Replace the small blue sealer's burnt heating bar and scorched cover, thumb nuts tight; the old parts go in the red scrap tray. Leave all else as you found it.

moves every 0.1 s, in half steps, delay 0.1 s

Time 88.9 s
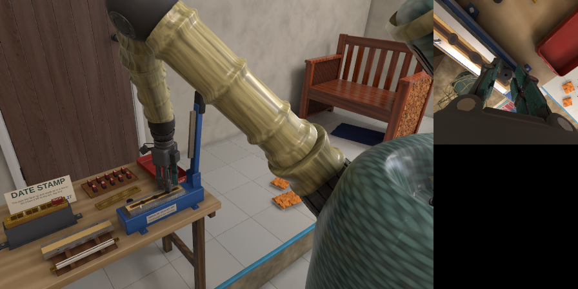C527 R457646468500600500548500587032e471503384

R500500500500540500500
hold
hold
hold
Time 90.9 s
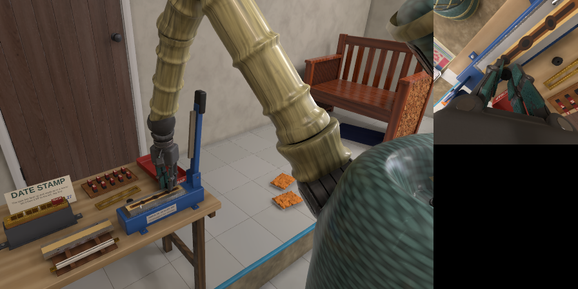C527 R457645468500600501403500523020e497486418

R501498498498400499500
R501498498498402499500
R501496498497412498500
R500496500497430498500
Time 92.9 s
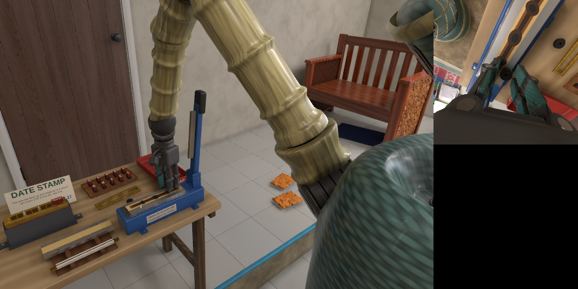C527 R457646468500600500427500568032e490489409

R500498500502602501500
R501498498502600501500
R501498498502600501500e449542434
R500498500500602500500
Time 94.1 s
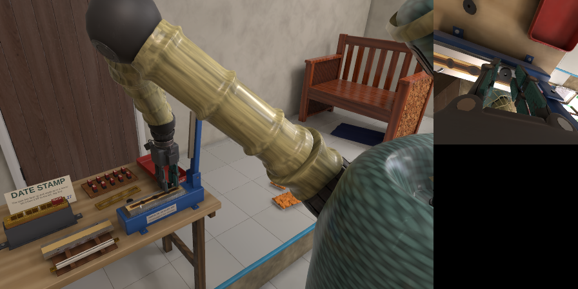C527 R457646469500600500575500567032e466509378

R500498500502490501500
R500498500500460500500
R500498500498428499500
R500500500498408499500
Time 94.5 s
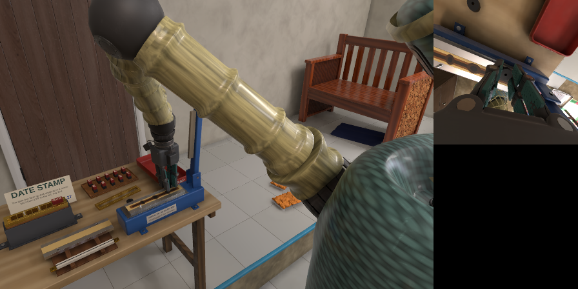C527 R457646468500600501565500576021e468507380

R500500500498402499492
R500500500498400499500
R500500500497398500500
R500500500497398500500
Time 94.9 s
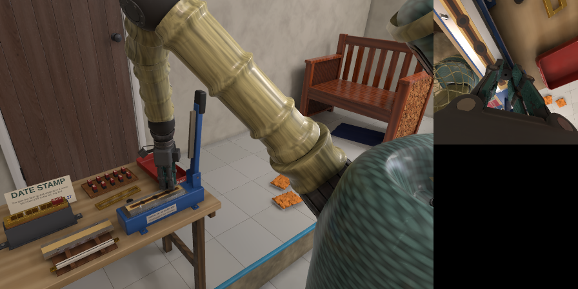C527 R457646468500600501500499600020e477497392

R500500500497398500500
R500502500497398498500
R500502500497398498500
R500500500497398500500
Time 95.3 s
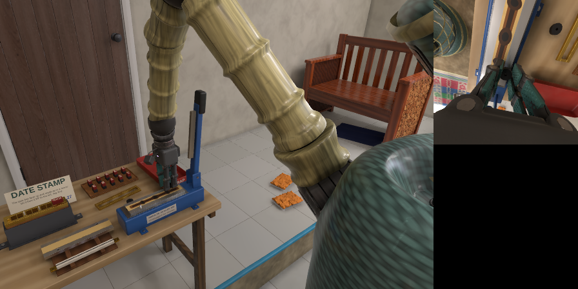C527 R457645468500600501430500572020e488489407

R500500500497400500500
R500500500496398499500
R500498500497400498500
R500498500498400499500
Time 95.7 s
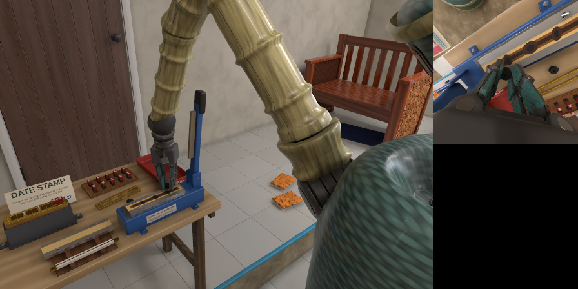C527 R457645468500600500400500504020e499486421

R501498498498400499500
R501498498498412499500e547498561
R500496500498430499500
R500498500498460499500
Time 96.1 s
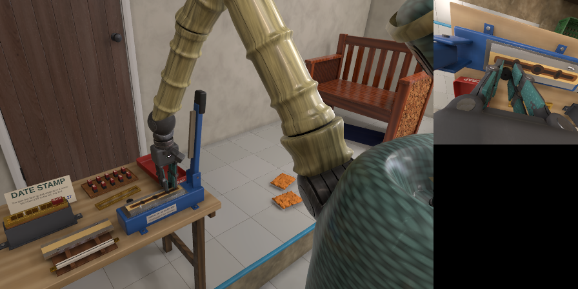C527 R457645468500600501423500437020e509485433

hold
hold
R501494498
R501490498
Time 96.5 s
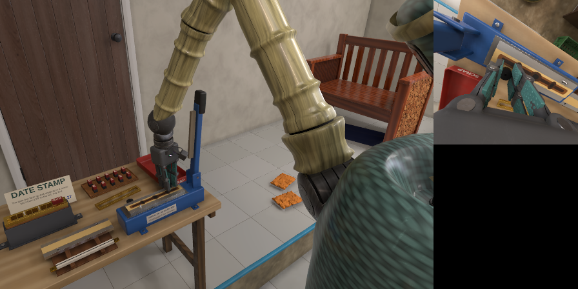C527 R457645468500600500435500424020e512485437

hold
hold
hold
R501496498500502500512
R501502498500510500500
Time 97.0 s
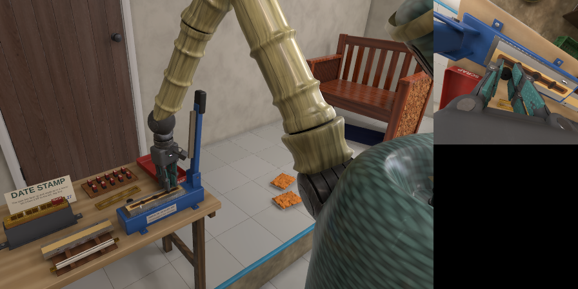C527 R457645468500600500435500424020e512485437

R501504498500540500500
R500504500500572500500
R500500500500592500500
R501498498502598501500
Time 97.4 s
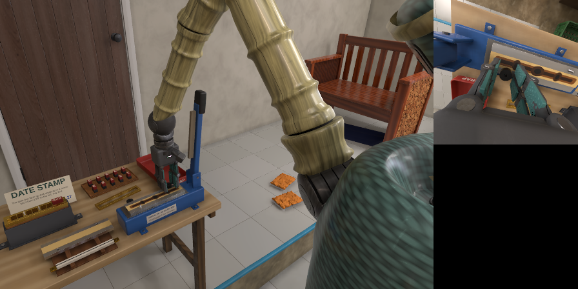C527 R457646469500600500416500446032e508485432

R501498498502602501500
R501500498502602501500
R500500500502600501500
R500498500500600500500
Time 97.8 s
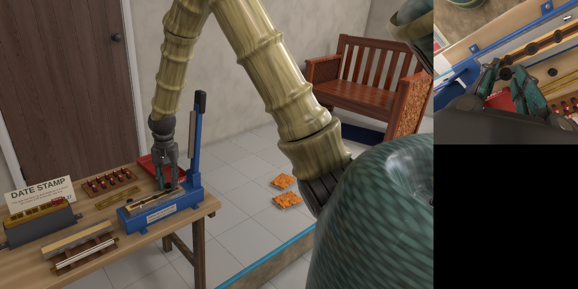C527 R457646468500600500402500518032e498486419

R501496498500600500500
R501498498503600500500
R501500498503602500500e449528434
R500500500502600501500
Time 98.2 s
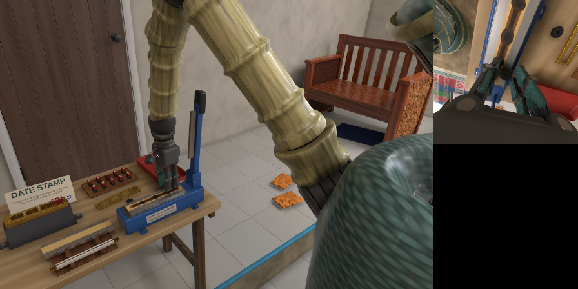C527 R457645468500600500441500581032e486491404

R502498501502602501500
R500498500502600501500
R500498497502600501500
R501498498502600501500
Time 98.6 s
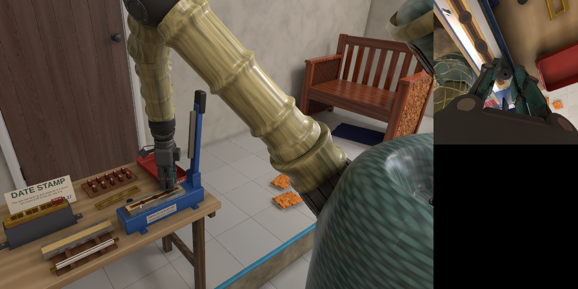C527 R457646468500600500513500599032e475499390

R500498500502588501500
R498500499502570501500
R500500500500540500500
hold
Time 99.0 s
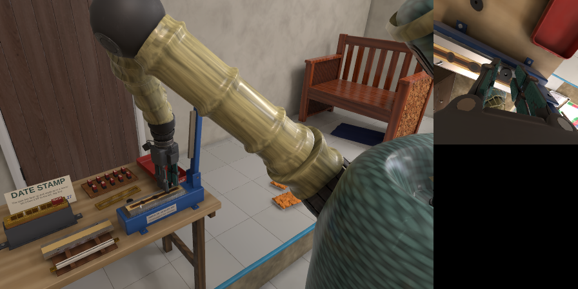C527 R457646468500600500571500571032e467508379

hold
R501500498
R500500497500500500482
R501498498500498500500
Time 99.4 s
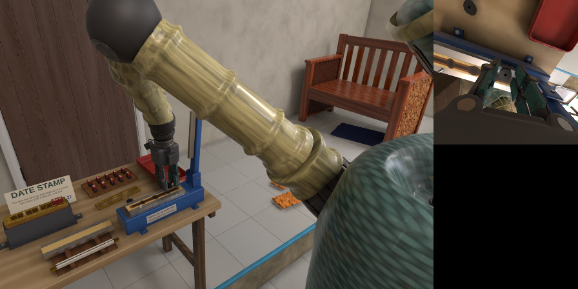C527 R457646469500600500575500566032e466509378

R501498498500490500500
R501500498500460500500
R501500498500428500500
R500500500498408499500
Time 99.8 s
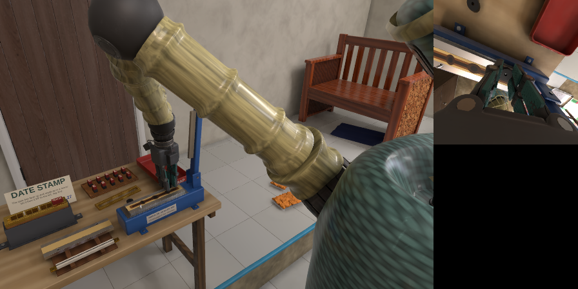C527 R457646468500600500566500575021e468507380

R500500500498400499490
R500500500498398499500
R501500498497398500500
R501502498497398500500
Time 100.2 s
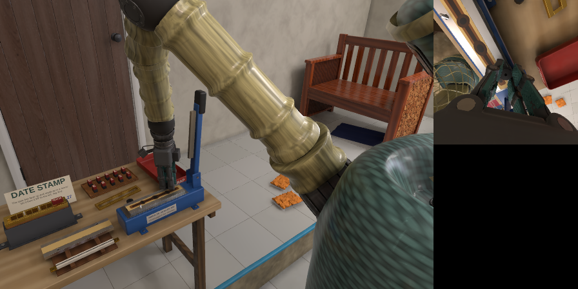C527 R457645468500600501499499600020e477497392

R501502498497398500500
R500502500497398498500
R500502500497398498500
R501502498496398499500
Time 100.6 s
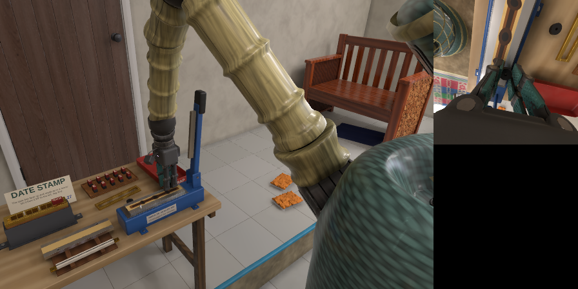C527 R457645468500600501431500572020e488489406

R501500498497400500500
R501500498496398499500
R501498498497400498500
R501498498498400499500
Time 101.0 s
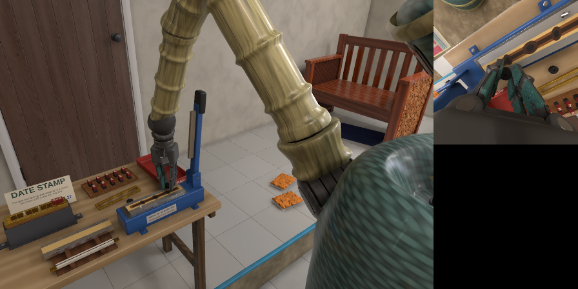C527 R457645468500600500400500504020e499485420

R501498498498402499500
R501498498497412498500
R501498498497428498500
R501498498498460499500
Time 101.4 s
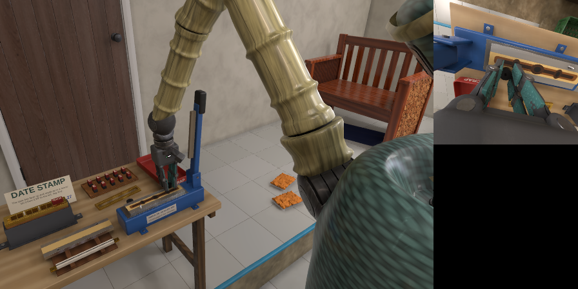C527 R457645468500600500422500437020e508485432

R501498498500488500500
R501498498500498500500
hold
hold
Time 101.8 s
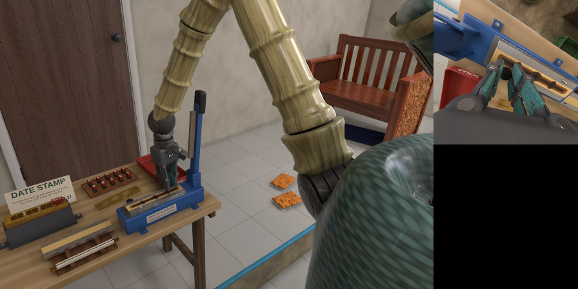C527 R457645468500600500435500424020e511485436

R501494498
R501492498
R501490498
hold
hold
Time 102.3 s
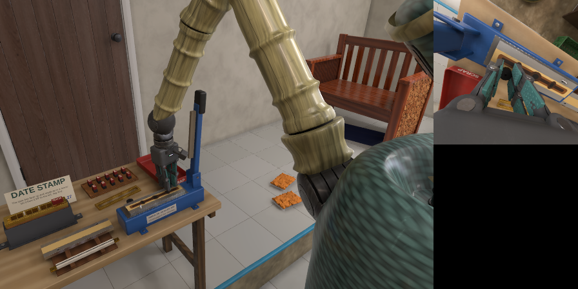C527 R457645468500600500435500424020e511485435

R501498498500502500512
R501502498500510500500
R501504498500540500500
R501504498500572500500
R501504498502592501500
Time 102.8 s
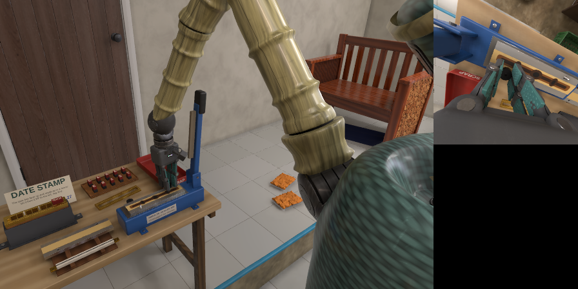C527 R457645468500600500426500433020e509485433

R501504498502600501500
R501502498502604501500e454508444
R500500500502604501500
R502498501502602501500
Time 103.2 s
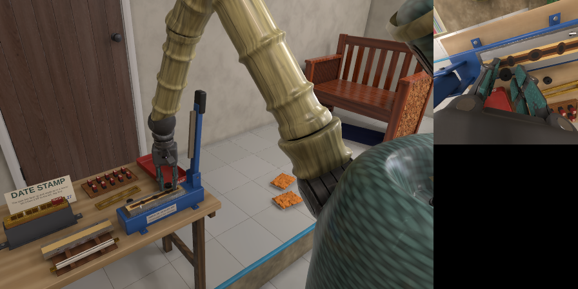C527 R457646468500600500400500498032e500486422

R501498498502600501500
R501498498502602501500
R500498500500602500500
R500498500500600500500
